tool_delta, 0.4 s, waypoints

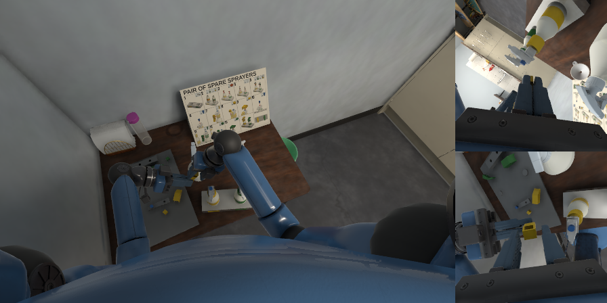R -109 711 288, -49 87 -6, 87 49 7, 36. L -143 755 281, 86 50 8, -31 40 86, 6. Base. Camera 990, 0 88 47, 100 0 0

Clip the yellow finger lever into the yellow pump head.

R500500506500500500500 L500500500500500500494 B500500500
